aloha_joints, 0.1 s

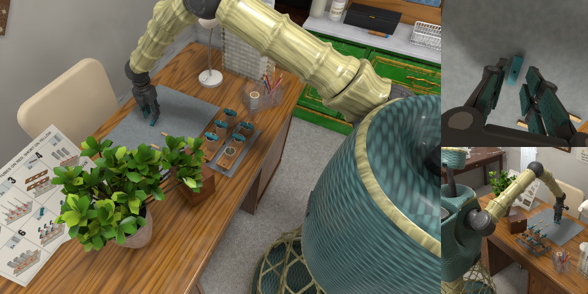R joints 118 6 -7 78 4 -40 77, 869 -355 65, -1 0 -100, -100 -2 1, 30. Torso joints 646. Base. Camera 296 335 942, 21 -56 -80, -95 -32 -3
[2.057, 0.111, -0.121, 1.363, 0.076, -0.699, 1.341, 0.26, 0.646, 0.000, 0.000, 0.000]

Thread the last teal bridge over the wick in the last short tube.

[2.049, 0.111, -0.120, 1.362, 0.077, -0.692, 1.340, 0.26, 0.646, 0.000, 0.000, 0.000]
